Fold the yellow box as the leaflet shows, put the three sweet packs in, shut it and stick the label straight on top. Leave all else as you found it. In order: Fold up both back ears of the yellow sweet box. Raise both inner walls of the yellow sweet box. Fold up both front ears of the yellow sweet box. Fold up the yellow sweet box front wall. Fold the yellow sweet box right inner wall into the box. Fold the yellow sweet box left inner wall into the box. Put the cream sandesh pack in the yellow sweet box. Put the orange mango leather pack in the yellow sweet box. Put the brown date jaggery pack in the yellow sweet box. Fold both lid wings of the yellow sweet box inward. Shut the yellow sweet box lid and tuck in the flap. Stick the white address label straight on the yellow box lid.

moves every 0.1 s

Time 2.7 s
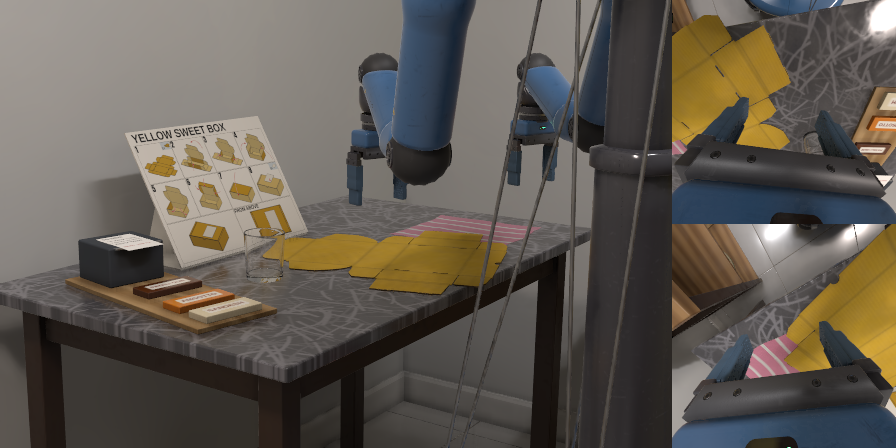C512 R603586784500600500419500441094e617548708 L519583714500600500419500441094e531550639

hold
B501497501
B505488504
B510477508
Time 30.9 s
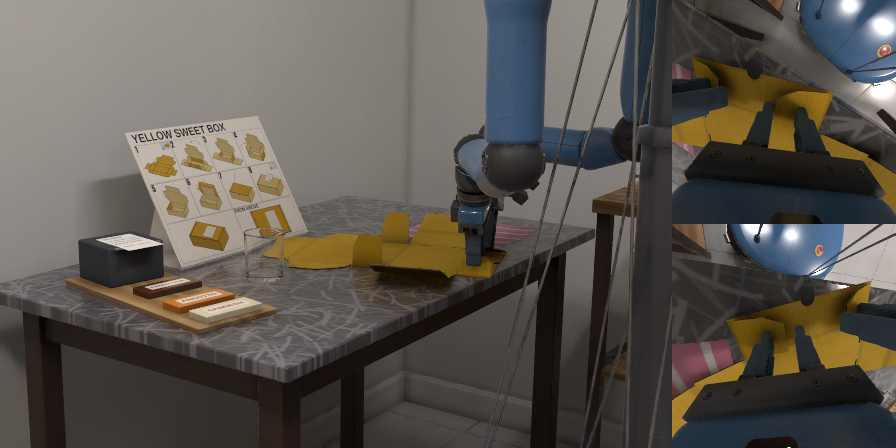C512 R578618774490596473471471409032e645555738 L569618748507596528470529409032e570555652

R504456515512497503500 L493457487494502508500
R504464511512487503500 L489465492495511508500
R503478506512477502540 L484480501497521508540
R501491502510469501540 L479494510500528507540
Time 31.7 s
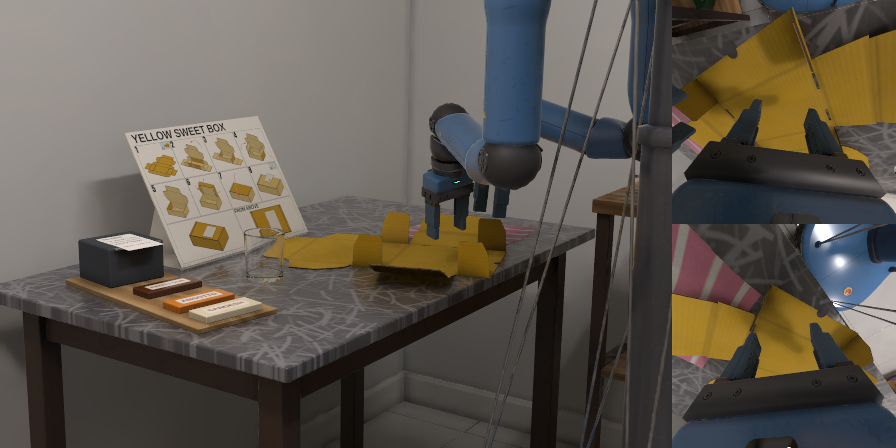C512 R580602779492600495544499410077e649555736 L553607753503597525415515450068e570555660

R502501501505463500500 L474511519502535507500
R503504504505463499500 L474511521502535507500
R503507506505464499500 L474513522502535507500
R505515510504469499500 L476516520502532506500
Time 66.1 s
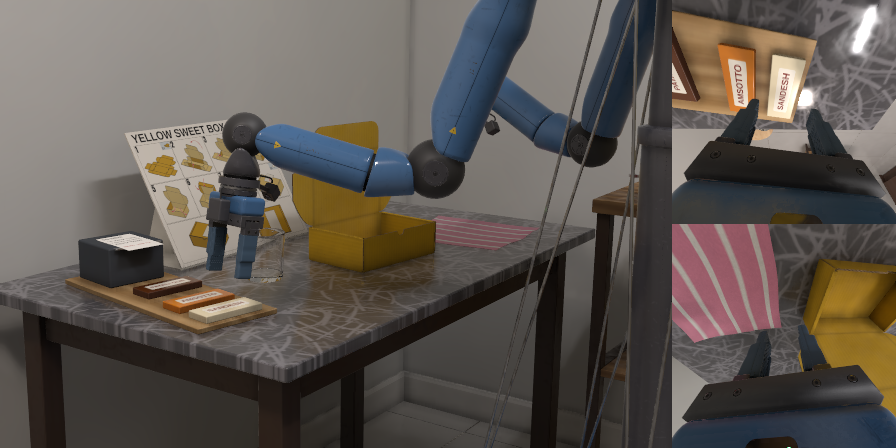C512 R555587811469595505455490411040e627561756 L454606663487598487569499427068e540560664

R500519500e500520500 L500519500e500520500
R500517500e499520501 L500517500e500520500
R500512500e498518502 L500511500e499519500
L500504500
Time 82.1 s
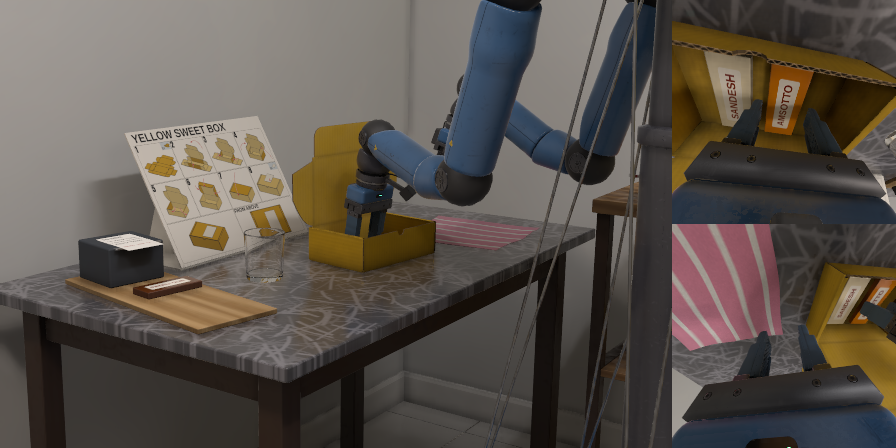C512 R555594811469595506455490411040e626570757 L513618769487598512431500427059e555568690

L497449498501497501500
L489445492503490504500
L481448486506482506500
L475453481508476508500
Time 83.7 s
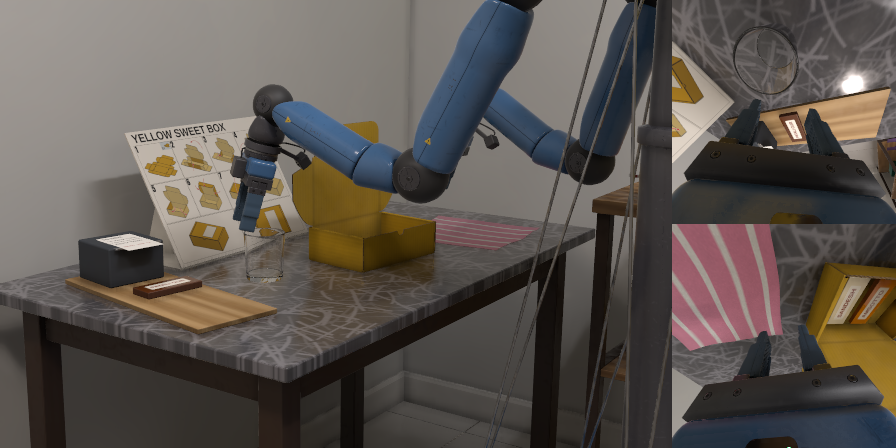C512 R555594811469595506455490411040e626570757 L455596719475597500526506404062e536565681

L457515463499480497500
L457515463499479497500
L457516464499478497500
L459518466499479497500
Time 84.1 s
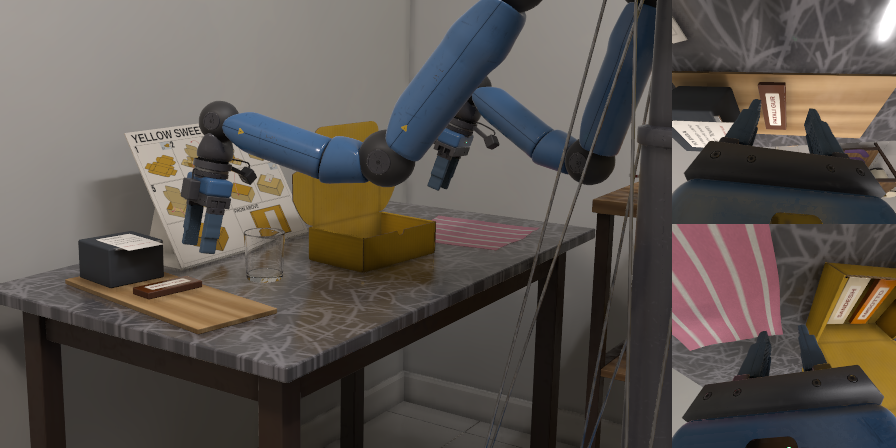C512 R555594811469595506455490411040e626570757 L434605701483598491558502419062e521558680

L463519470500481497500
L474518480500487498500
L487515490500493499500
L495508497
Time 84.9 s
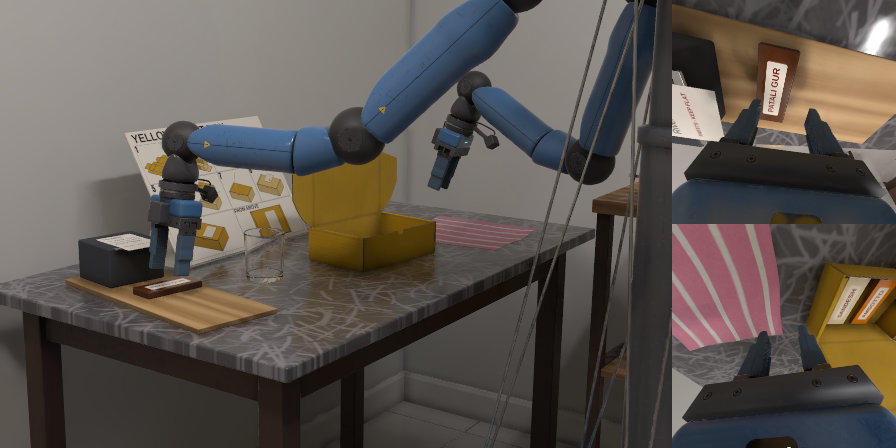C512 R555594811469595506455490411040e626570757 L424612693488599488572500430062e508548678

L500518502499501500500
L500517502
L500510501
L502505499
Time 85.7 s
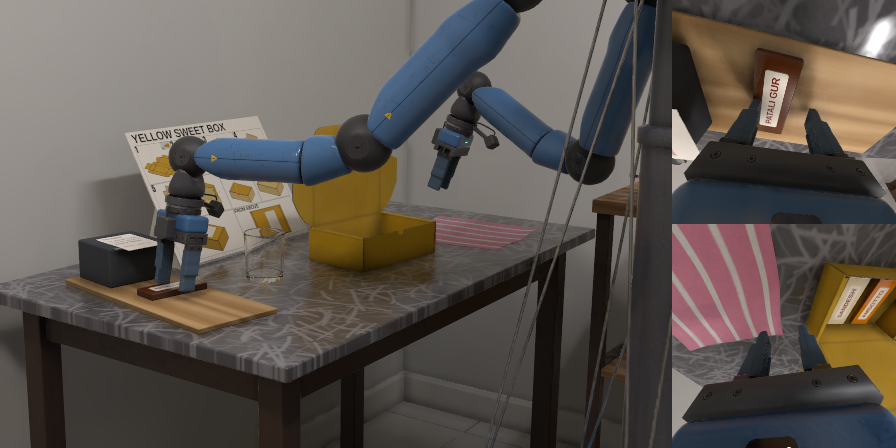C512 R555594811469595506455490411040e626570757 L427618691487598488571501429063e511551677

L503494498499500499505
L497492511
L493493520
L494496515
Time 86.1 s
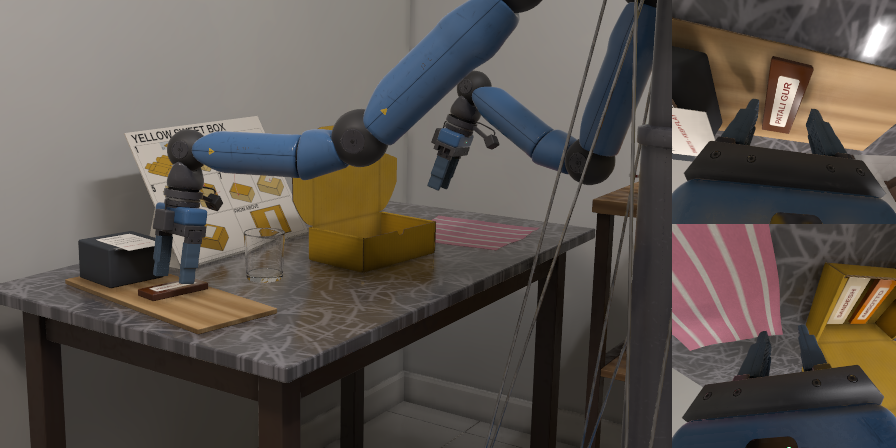C512 R555594811469595506455490411040e626570757 L426616695488598487571500429068e510549679

L498500506
L501502500
hold
hold
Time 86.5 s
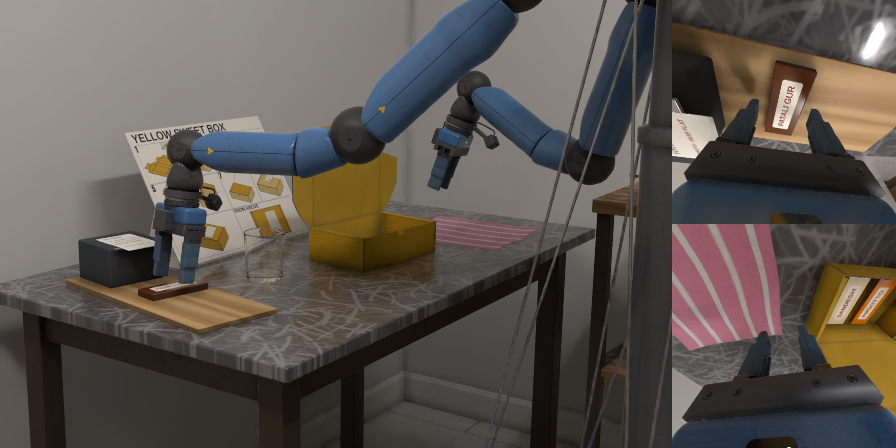C512 R555594811469595506455490411040e626570757 L426616696488598487571499429068e509548680

hold
L501502499500502500500
L501504499500504501500
L501507499
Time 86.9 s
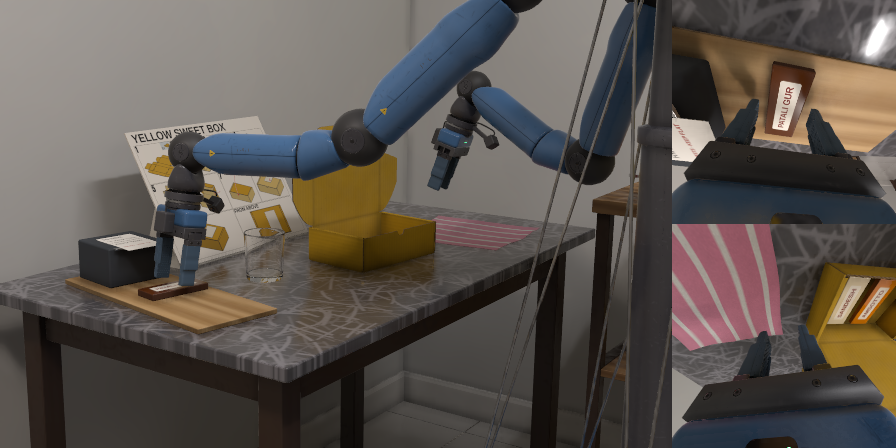C512 R555594811469595506455490411040e626570757 L426618695487598488568500427068e510549680

L501508499500501500480
L501508500
L500506500
L500504500
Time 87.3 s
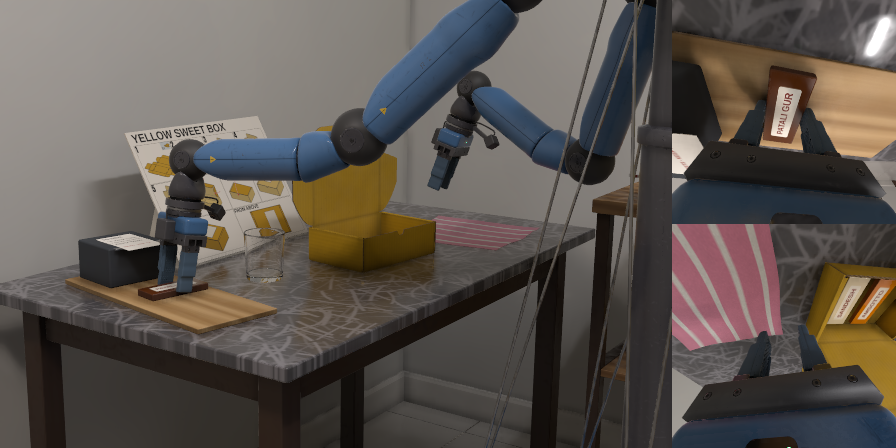C512 R555594811469595506455490411040e626570757 L426620695487598488568500427050e509549680

hold
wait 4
L500501500500500500494
hold
hold
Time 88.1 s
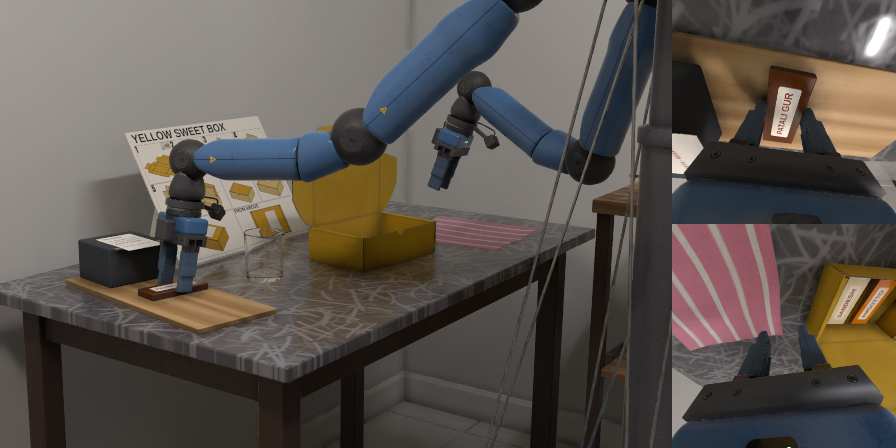C512 R556594811469595506455490411040e626570757 L426620695487598488568500427050e509549680

hold
L501496500
L503486501500501500500
L510476505501507501500
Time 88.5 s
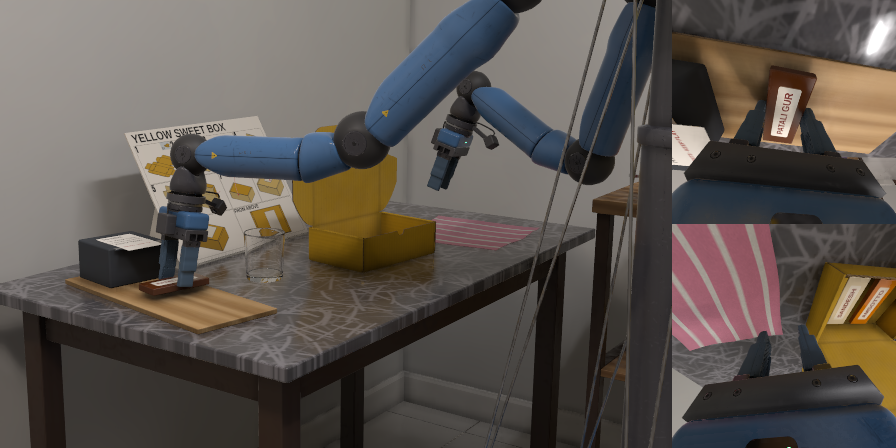C512 R555594811469595506455490411040e626570757 L427618695487598488568500426049e511550680

L523469510501515502500
L535468514501520502500
L543469519501525503500
L548472522501529503500
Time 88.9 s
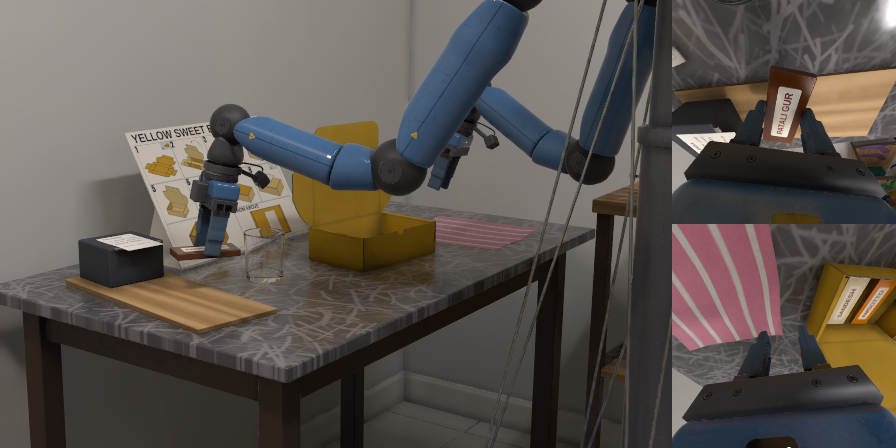C512 R555594811469595506455490411040e626570757 L443603703479598496538504408049e526561678

L552476524500530502500
L552479527500528502500
L552487533500524501500
L551495538500519500500
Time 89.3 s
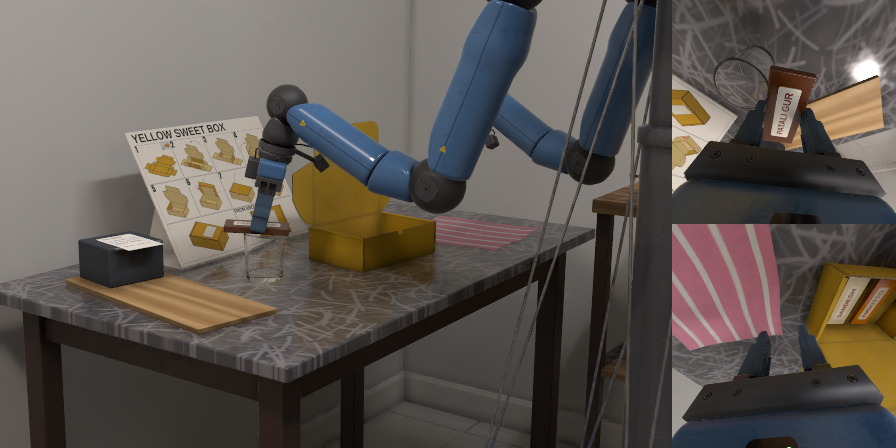C512 R555594811469595506455490411040e626570757 L463596714476597504503505400049e542569676

L550499540499517500500
L550500541499516500500
L551500542500516500500
L550500542500516499500
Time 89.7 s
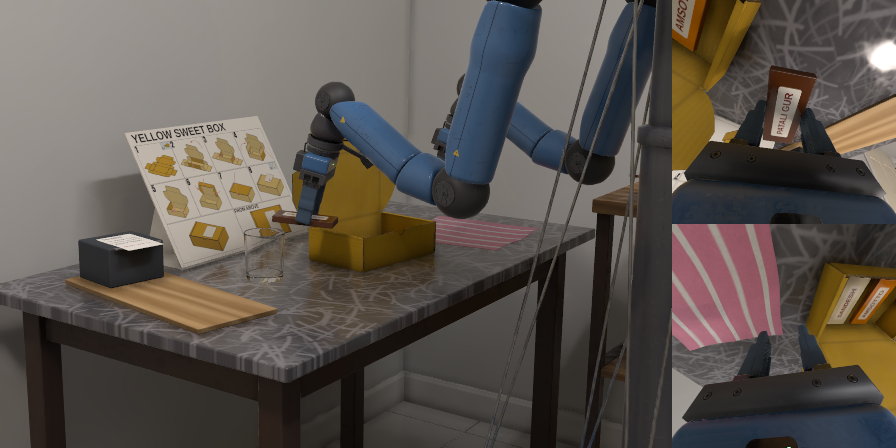C512 R555594811469595506455490411040e626570757 L488595733477597509476503403049e553571677

L548502543499516499500
L544504547498517499500
L539507551498518498500
L535509555498518498500
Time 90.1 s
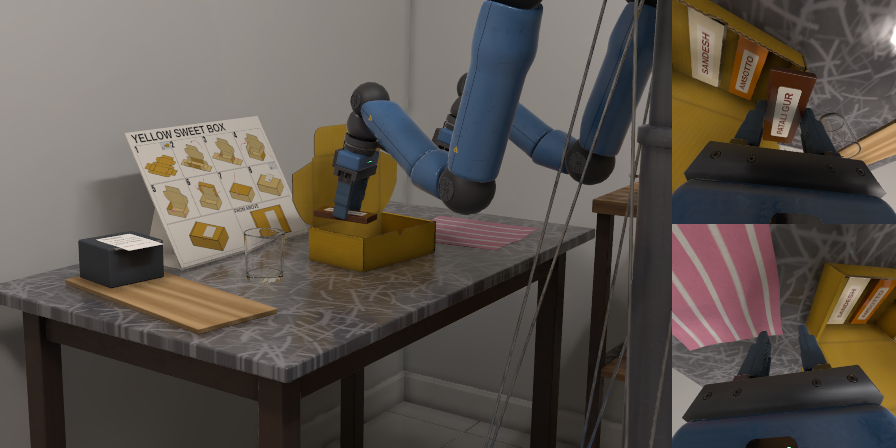C512 R555594811469595506455490411040e626570757 L506598754482598511452501412049e556570683

L533510556498518498500
L531509552498518498500
L524506540499514499500
L516504527499509499500
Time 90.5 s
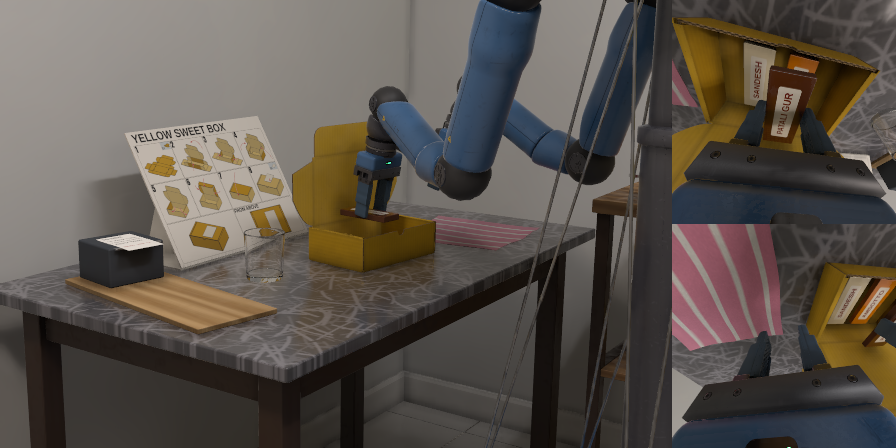C512 R555594811469595506455490411040e626570757 L518601774486598512433499426049e555567695

L508502513
L503500504
hold
hold
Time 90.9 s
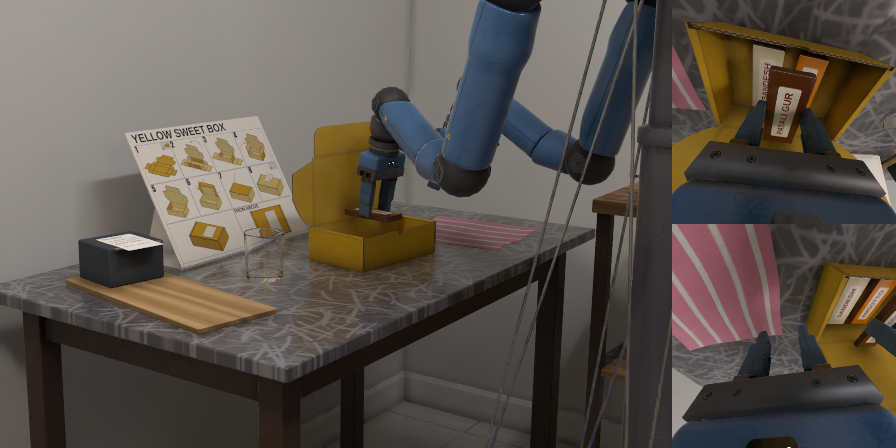C512 R555594811469595506455490411040e626570757 L519602776487598512432500427049e555565697

L500507500
L500515500500501500500
L500525500
L500531500
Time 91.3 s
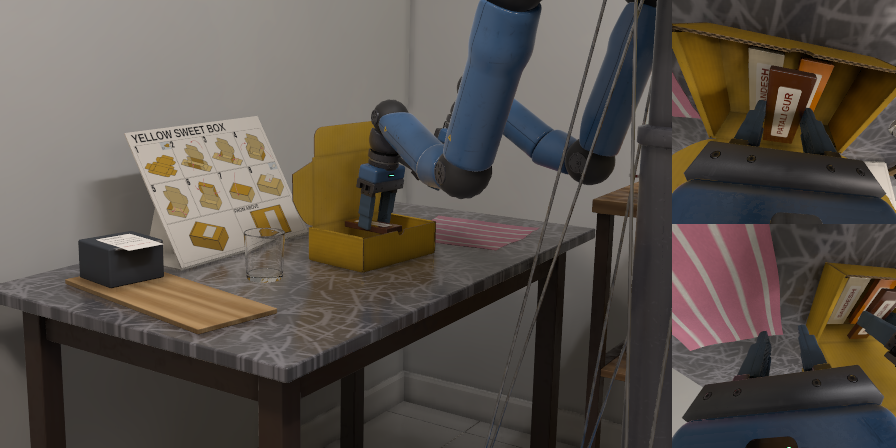C512 R555594811469595506455490411040e626570757 L519610776487598512431500428049e556566696

L500527500
L501519500
L501512500
L500508500
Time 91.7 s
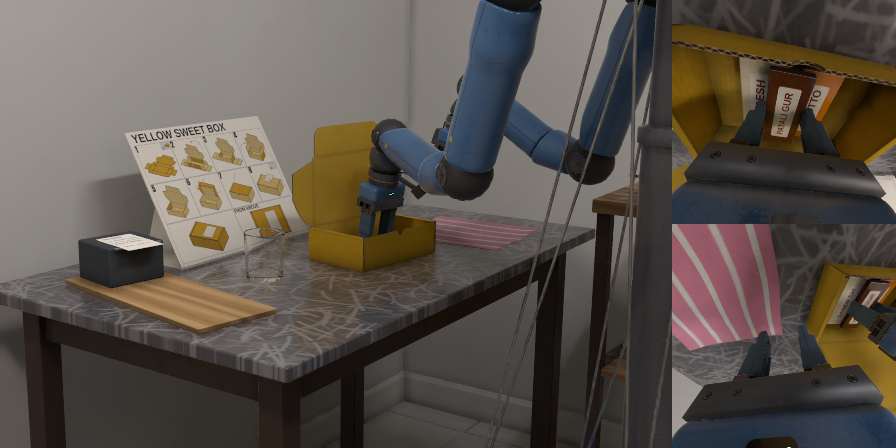C512 R555594811469595506455490411040e626570757 L519618776487598512431500428049e556567695

L500504500
L500502500501500500510
hold
hold
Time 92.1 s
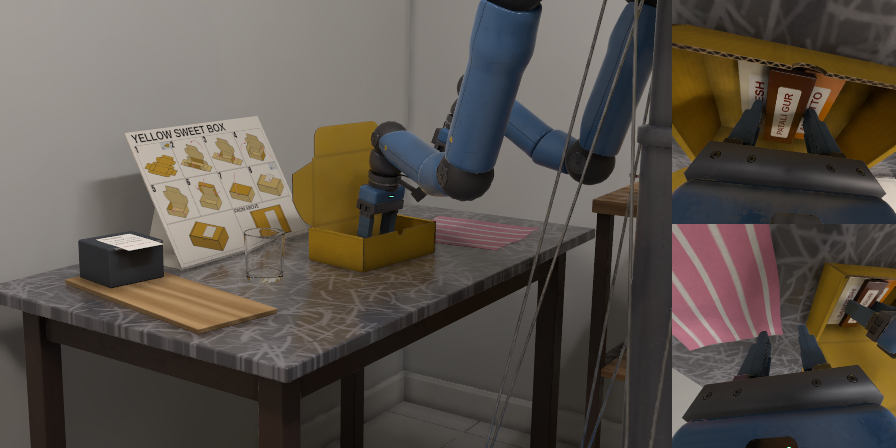C512 R555594811469595506455490411040e626570757 L519619776487598513431500428058e556567695

hold
hold
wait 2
R498498501495504501490 L500489500
R496496503489510502500 L500477499500500500481
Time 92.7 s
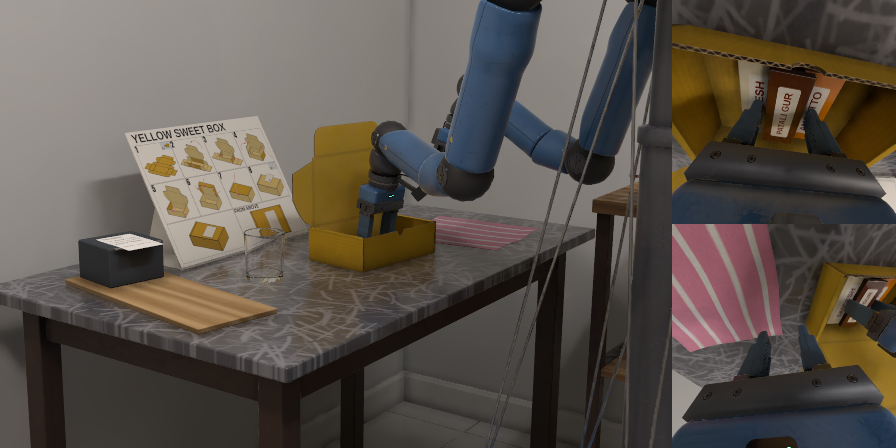C512 R555594811469595505454489412040e626570757 L519619776487598513431500428059e556567695

R494493507481517503500 L498462499500502500500
R492492508475522505500 L495451497502505501500
R490490509472525505500 L489447491505513503500
R490489509472525505500 L483450484508520504500
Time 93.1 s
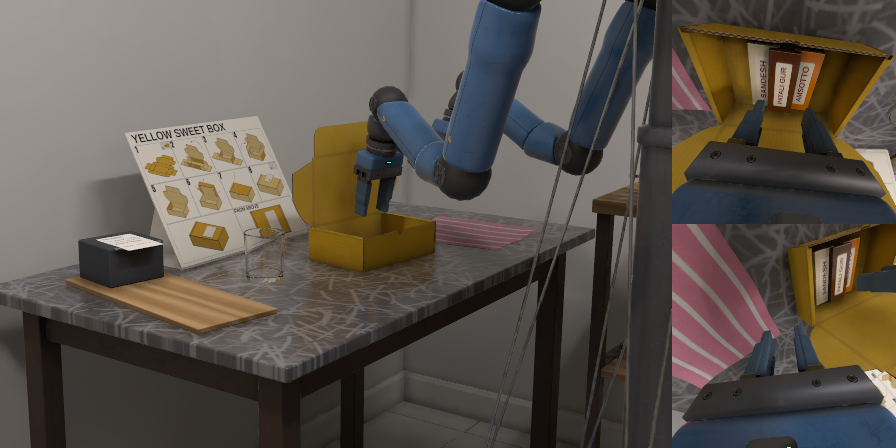C512 R552590815460590482431457441030e622566767 L517598774486597518424501435046e555567694

R489486508472525503500 L477456479511523505500
R488484508471525500500 L471463475511523505500
R488481508470524498500 L464472472511520503500
R487480507470523497500 L460481470511517501500
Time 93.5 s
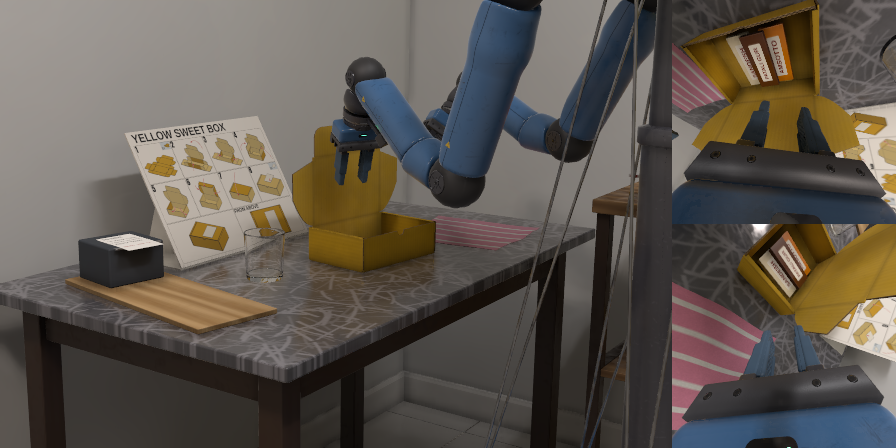C512 R547583818448576462419442494030e620561777 L504581764490592538407505464040e551569686

R486479507469522496500 L459486471511517501500
R486477505469521494500 L461487474511519501500
R483471497469519492500 L466488484512524501500
R479467489468517490500 L472489494512528502500
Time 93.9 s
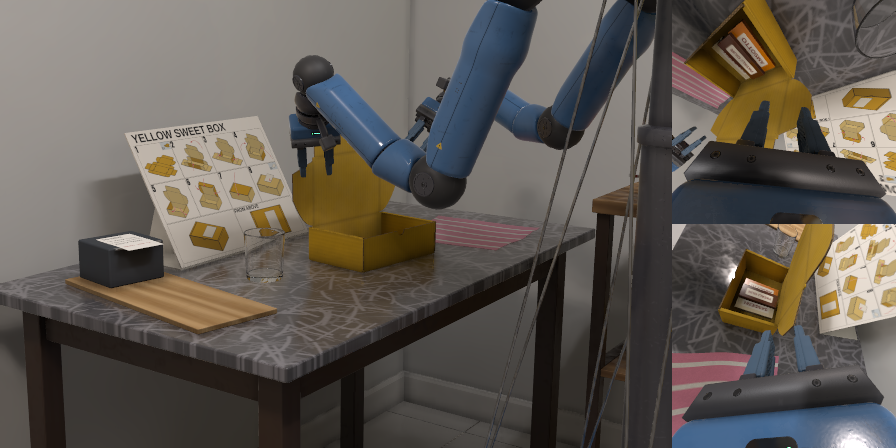C512 R540572820439560447421459544030e617555785 L487575753504583555400508495040e541567681

R475465483468514489500 L476492502511529502500
R473466480471511489500 L479495507510527502500
R477475483479507492500 L486500510507519501500
R483486488488504496500 L493504511503509501500
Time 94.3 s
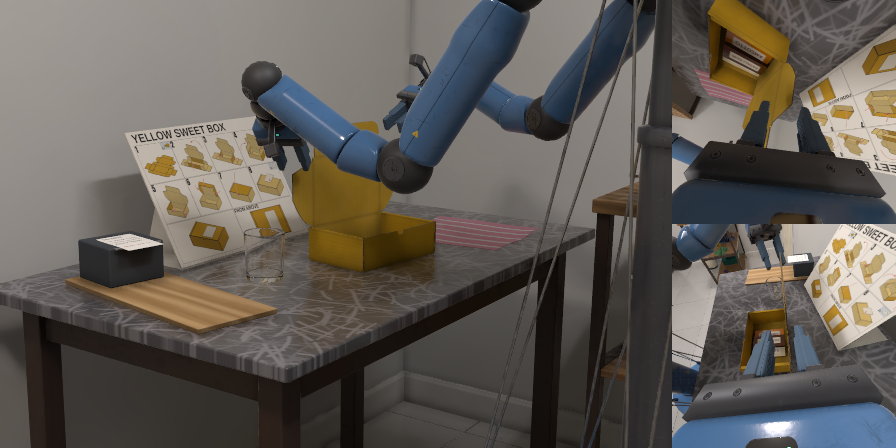C512 R529559812438544436426495567030e611551787 L478574756525575561406503534040e528561684

R491494494495502498500 L498503507501503501500
hold
hold
L500500500
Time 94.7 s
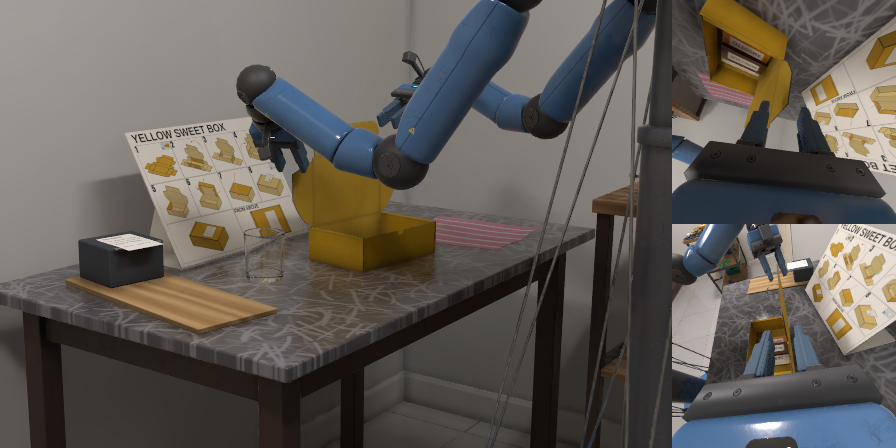C512 R526557811437543435427499569030e609551786 L478574757526575561407502536040e527560685

R498500498 L500502500
R490503489501500501500 L503507502
R483507481501499502500 L506513504
R482509480 L510519508
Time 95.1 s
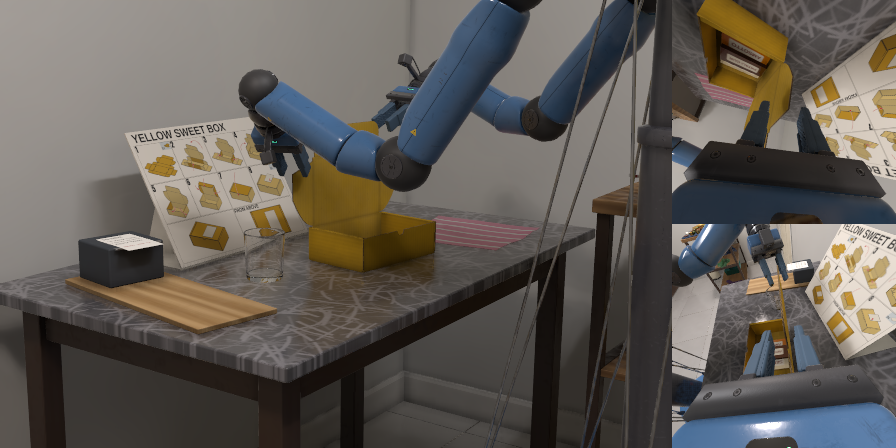C512 R522559806437542435427497568030e608552784 L479577758526575561407502536040e529561685

R486508484500500501470 L512520511500500500460
R492505491 L508513509
hold
hold
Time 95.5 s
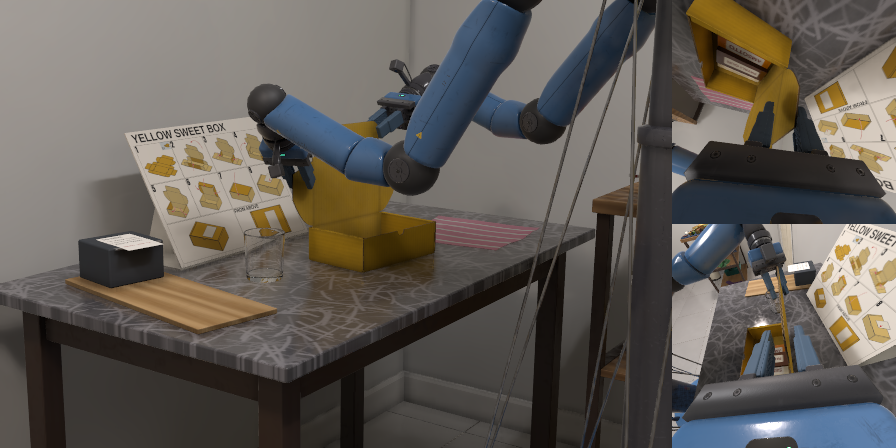C512 R518561802437542435427497568030e607553782 L482583762526575561407502536022e532562685

hold
hold
hold
hold
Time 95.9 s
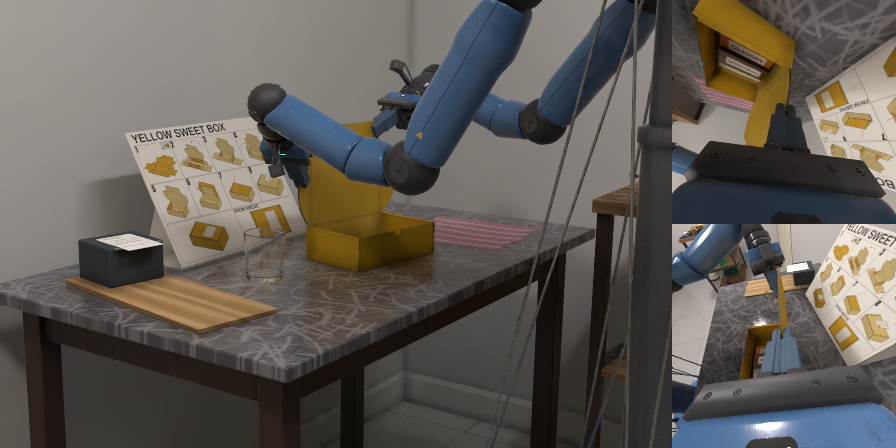C512 R518561802436542435428497569002e607553781 L482583762526575561407502537002e532562685

R502500499502499501500
R504501497509499509500 L500500499
R507502495518499518500 L502500498
R509503493524498525500
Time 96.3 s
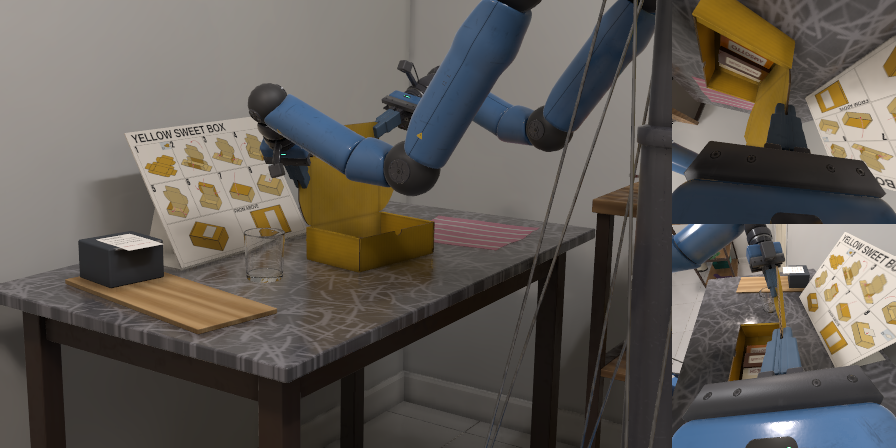C512 R519562801430541441430477568002e611557777 L483583761526574562407502537002e532563685

R509505492526498528500
R508507493527499528500
R508508493527499528500
R507509494527499528500
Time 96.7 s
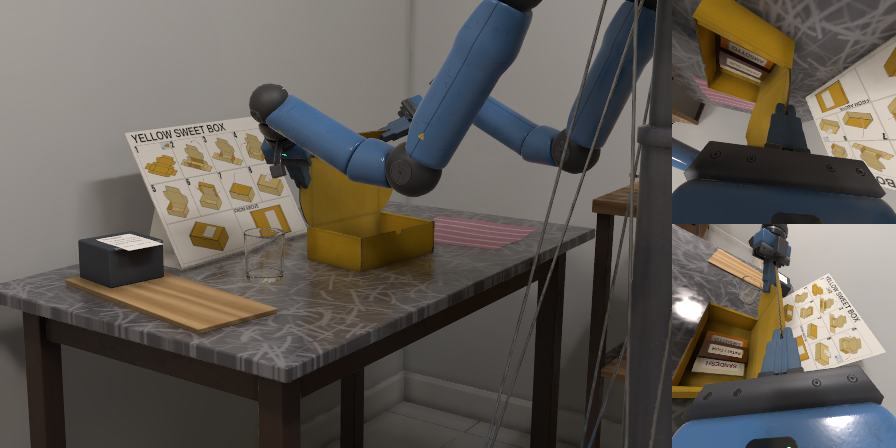C512 R523564798415529455450427548002e623567765 L483583761526574562407501537002e533563685

R505510495527499529500
R504510496527499529500
R503510497527499528500
R502511499527499528500 L500500500499499499500
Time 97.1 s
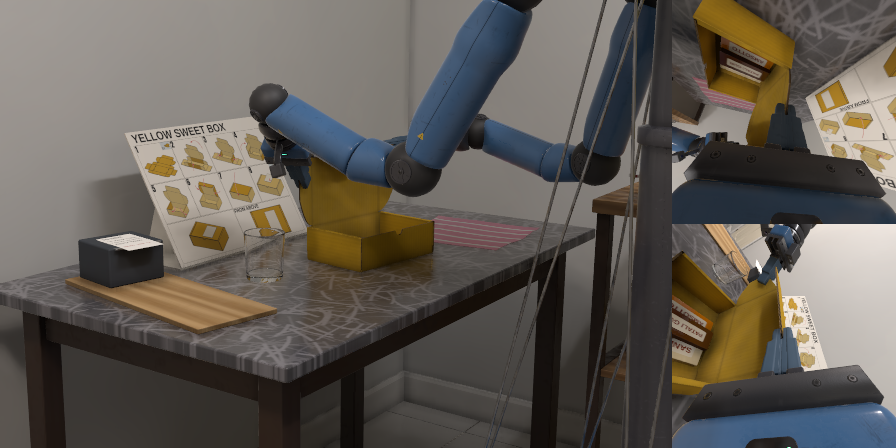C512 R524569796407507463488401512002e630570757 L483583761526575562407501537002e533563685

R501511500528499529500
R499510501528499529500
R498508501524500525500 L499500499
R500500500505500505500
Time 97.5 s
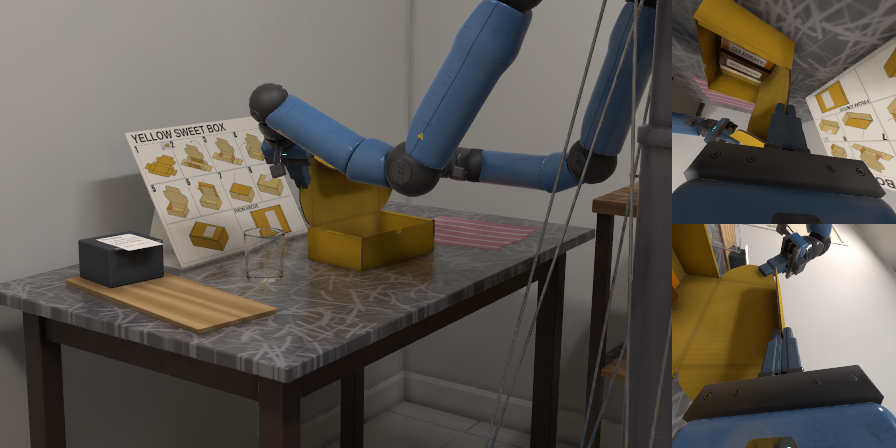C512 R524574797410483461528408474002e628569759 L483583761526575561407502537002e533563685

R502492498485499483500
R503488498476500474500
R502487498474500472500
R500487501474499472500
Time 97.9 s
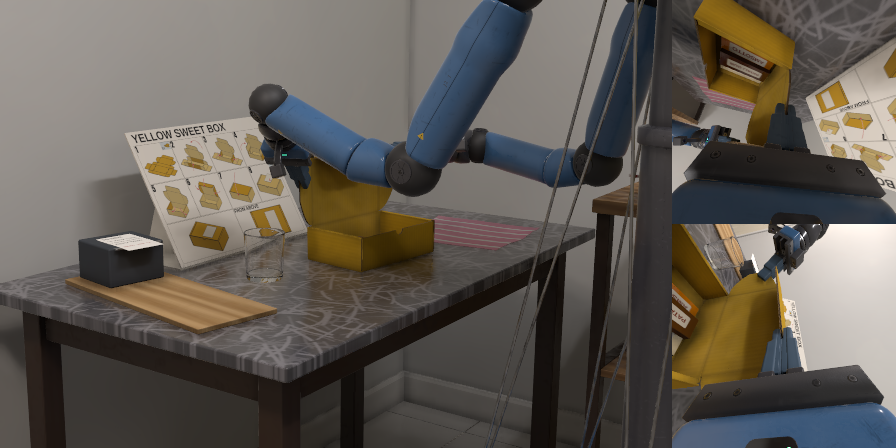C512 R525570796407503463495400504002e630571756 L483583761526574562407502537002e533563685

R499489502476499475526
R500493502485500485500
hold
R501499500499499500500
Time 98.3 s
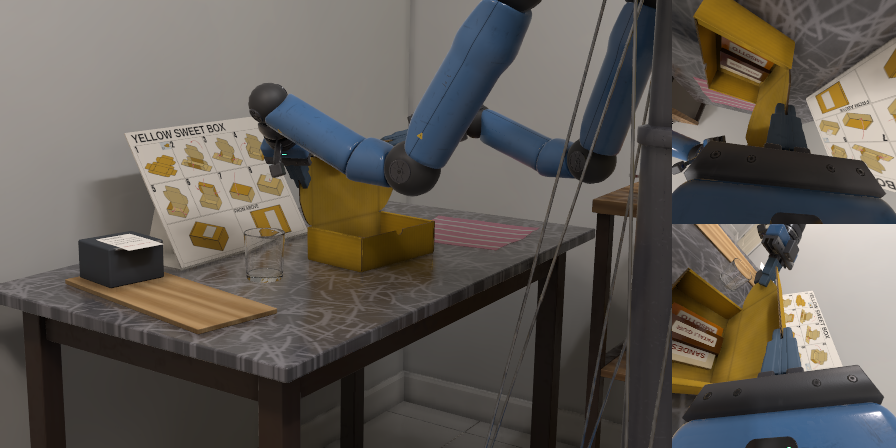C512 R524567797410517461471408527002e628570759 L483583761526575561407502537002e532563685

hold
hold
hold
hold
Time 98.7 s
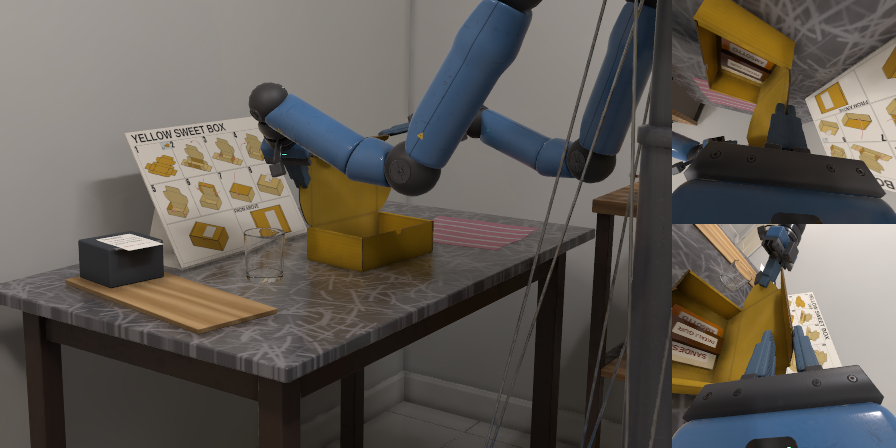C512 R524567797410516460471408527028e628569760 L483583761526575561407502536002e532563685

R509498504
R518496508501499499512
R521496513508494500500
R519498517517489502500
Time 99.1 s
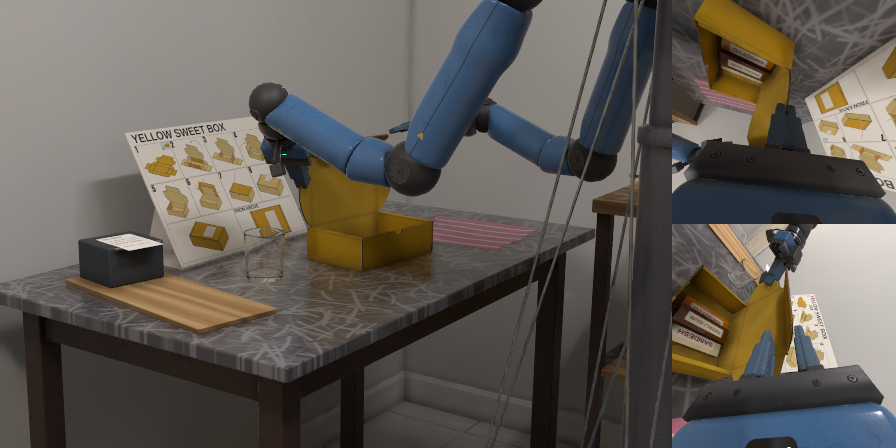C512 R532565801412520456470406517037e629569761 L483583761525575561407502536002e532563685

R513501517525486504500
R507503515530483505500
R505503514531482506500
R505503515532482506500
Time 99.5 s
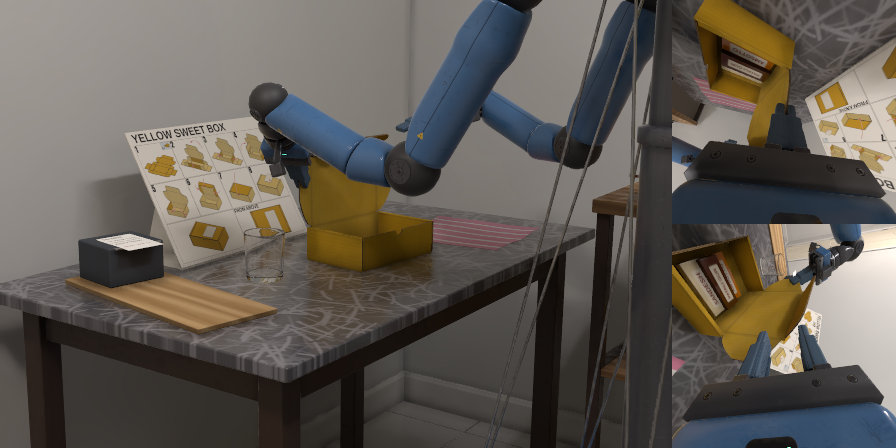C512 R535567808422535448480407468040e624564772 L483583761526575561407502536002e532563685

R504504514532482506500
R503504513532481506500
R501505510532482506500
R498507508532482506500
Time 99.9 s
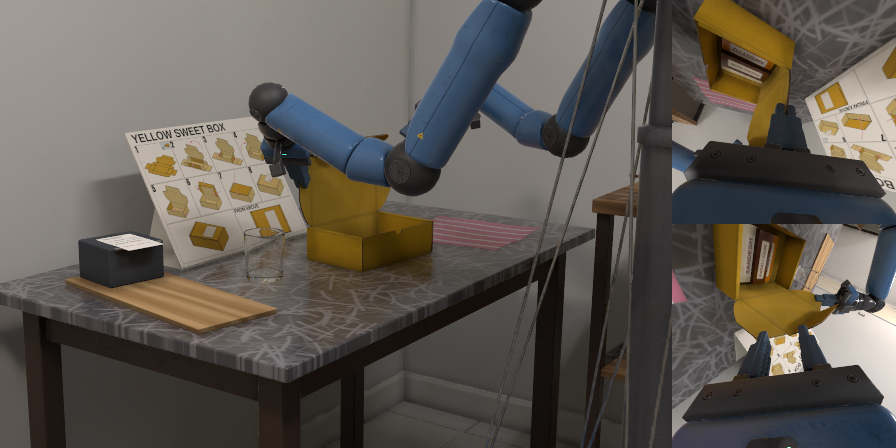C512 R536569813433554449503434425040e619559779 L483583761526575561407502536002e532563685

R497507507532482506500
R497507506532482506500
R497507506532482506500
R497507506530483506500
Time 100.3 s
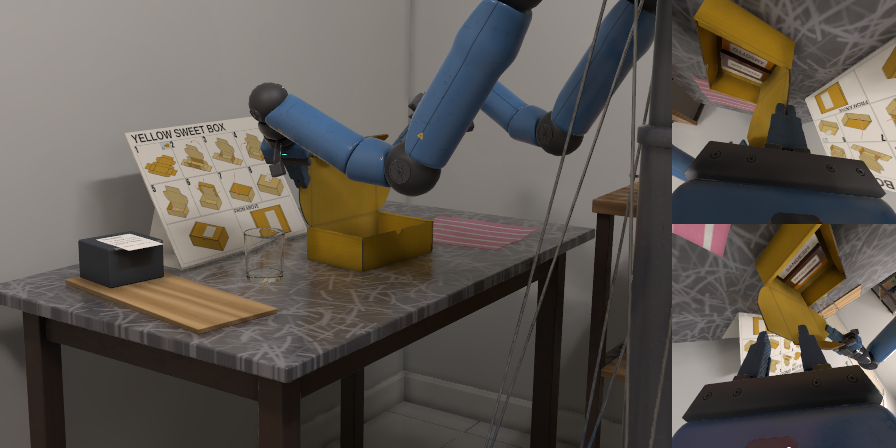C512 R535572816440570462531477408040e615558779 L483583761526575561407502536002e532563685

R498505505524486504500
R499503503516491503500
R499502502508496502500
R500501501
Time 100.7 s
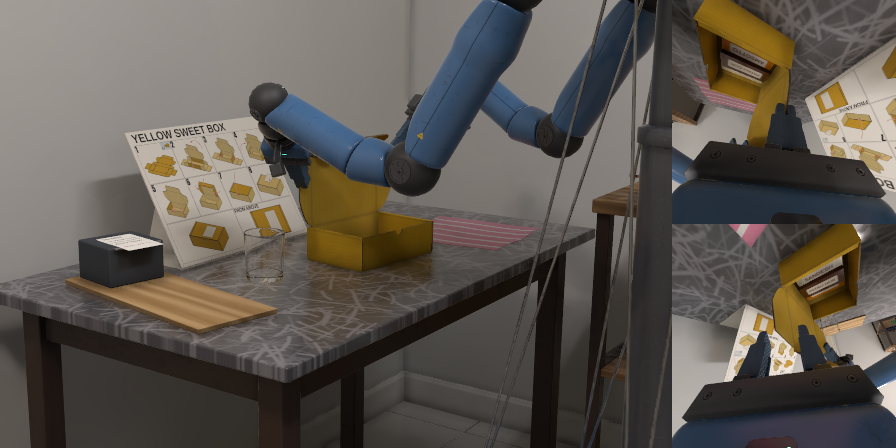C512 R534574818441575471542498409040e615559777 L483583761525575561407502536002e532563685

hold
R500500500500500500500
hold
R499501499
R492508497500499500500
R485516495500498500500
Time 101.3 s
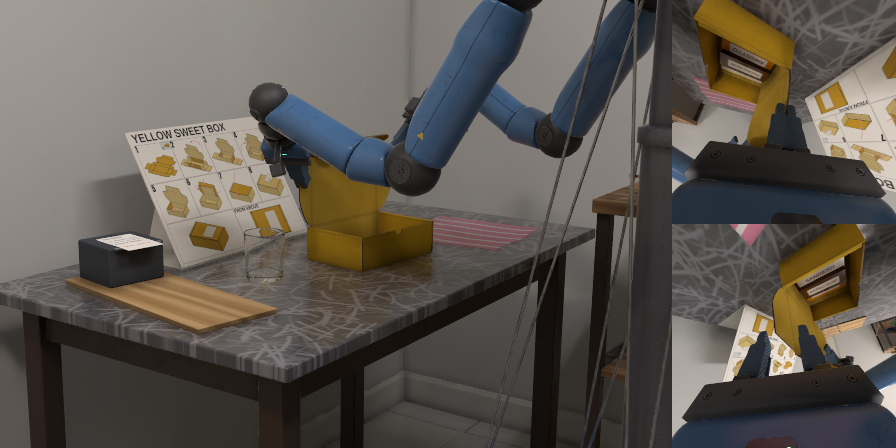C512 R533575817441575470543498410040e615559776 L483583761525575561407502536002e532563685

R484520491
R488519489500500500460
R494512492
R498504497
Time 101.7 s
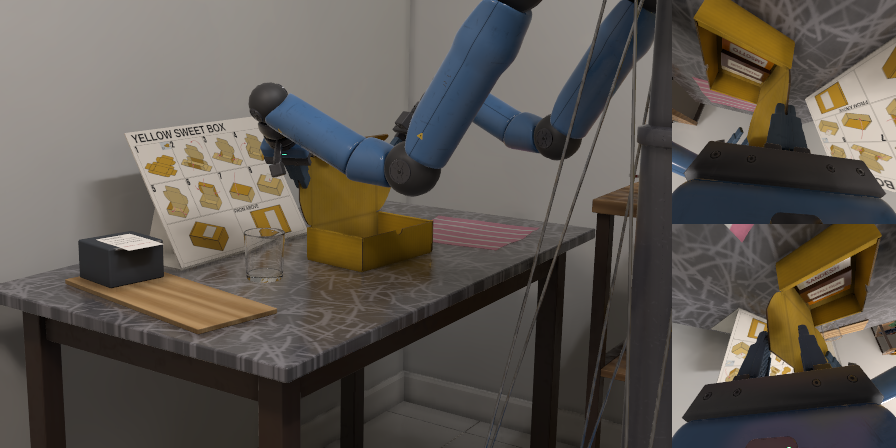C512 R527583813441575469544498410040e613560774 L483583761526575561407502536002e532563685

hold
hold
hold
hold
